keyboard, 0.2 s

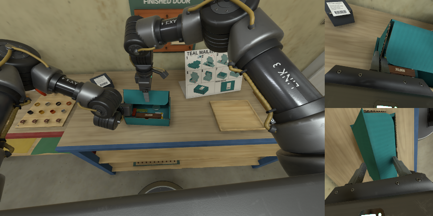R -72 426 432, 0 100 4, -3 4 -100, 74. L -195 490 414, 3 57 82, 100 0 -3, 2. Base. Camera 619, 0 78 62, 100 0 0

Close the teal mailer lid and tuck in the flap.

R> d1 f12 w4 k7 x1 L> x2
